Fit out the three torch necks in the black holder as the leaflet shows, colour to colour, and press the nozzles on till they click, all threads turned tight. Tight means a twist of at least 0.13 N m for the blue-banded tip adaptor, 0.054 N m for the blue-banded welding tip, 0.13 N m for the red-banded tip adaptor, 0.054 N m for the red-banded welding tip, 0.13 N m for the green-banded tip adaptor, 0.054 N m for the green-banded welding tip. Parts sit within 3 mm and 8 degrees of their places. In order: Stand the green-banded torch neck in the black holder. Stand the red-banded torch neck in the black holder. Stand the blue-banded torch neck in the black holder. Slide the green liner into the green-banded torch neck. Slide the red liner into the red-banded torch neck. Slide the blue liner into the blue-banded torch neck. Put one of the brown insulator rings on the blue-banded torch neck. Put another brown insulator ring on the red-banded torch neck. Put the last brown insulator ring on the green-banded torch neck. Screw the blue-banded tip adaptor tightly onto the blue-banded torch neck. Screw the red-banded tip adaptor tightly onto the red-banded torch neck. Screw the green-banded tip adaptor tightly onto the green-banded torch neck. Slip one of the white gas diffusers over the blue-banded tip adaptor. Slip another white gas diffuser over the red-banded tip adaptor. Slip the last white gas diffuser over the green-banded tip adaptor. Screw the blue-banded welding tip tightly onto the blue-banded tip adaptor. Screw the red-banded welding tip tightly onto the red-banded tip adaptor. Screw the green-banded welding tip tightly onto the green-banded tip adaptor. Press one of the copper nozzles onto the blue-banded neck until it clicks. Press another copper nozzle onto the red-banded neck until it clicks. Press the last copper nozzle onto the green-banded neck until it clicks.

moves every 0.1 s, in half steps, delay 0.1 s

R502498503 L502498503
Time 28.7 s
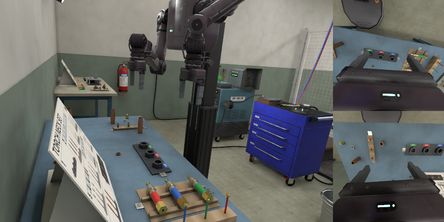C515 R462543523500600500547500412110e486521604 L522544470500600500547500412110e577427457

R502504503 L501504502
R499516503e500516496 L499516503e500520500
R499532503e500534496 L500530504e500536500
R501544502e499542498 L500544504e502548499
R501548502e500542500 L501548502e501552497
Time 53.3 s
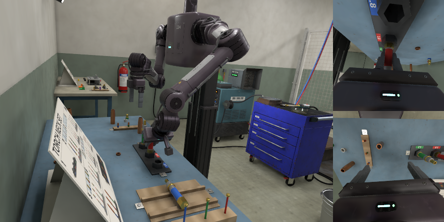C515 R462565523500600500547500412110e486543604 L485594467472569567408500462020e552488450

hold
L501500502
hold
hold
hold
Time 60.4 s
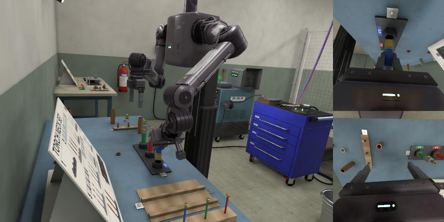C515 R462565523500600500548500412110e486543604 L493587446473571565407500462020e550485449

hold
L502498503
hold
L500498504
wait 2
L502496503
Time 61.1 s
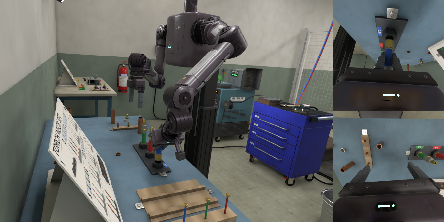C515 R462565523500600500547500412110e486543604 L493588447473571565407500462020e549485449

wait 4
L502504503503500501500
L502512503504500502500
L502512503504500502500
L502508503
L501502502
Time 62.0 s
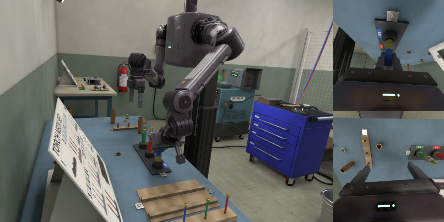C515 R462565523500600500547500412110e486543604 L493590447473569567407500462020e547487449

L499498503
hold
L502498503
hold
hold
L500496504
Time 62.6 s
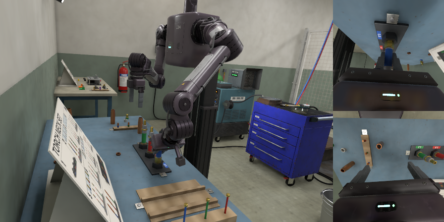C515 R462565523500600500547500412110e486543604 L493591446473569567407500462020e546488450

L499496506
L500498504
hold
hold
L502498503
hold
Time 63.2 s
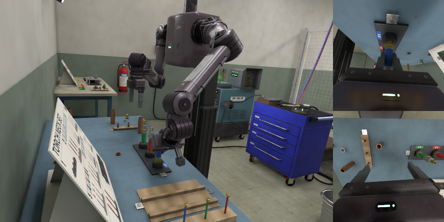C515 R462565523500600500547500412110e486543604 L493591446473569567407500462020e546488450

hold
L500506504
L500516504
L500516504
L500512504500500500520
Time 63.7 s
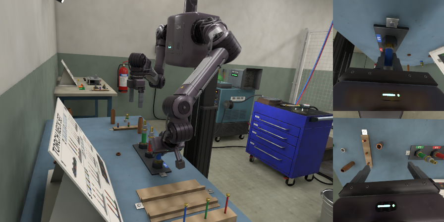C515 R462565523500600500547500412110e486543604 L493594446473569567407500462020e545490450

hold
hold
L502500503
hold
hold
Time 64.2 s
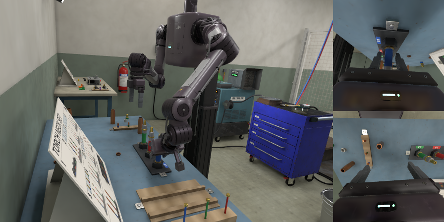C515 R462565523500600500547500412110e486543604 L493596447473569567407500462040e544491450

hold
hold
L507480489
L513462473
L517452468
L515444471
